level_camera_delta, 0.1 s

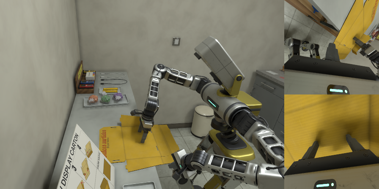R 31 716 923, -21 98 -4, -17 0 99, 90. L 174 694 675, -37 74 57, -44 -67 60, 0. Base. Camera 733, 2 44 90, 100 -5 0

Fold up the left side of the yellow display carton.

R500509501500500499501 L498501500500500500501 B500500500
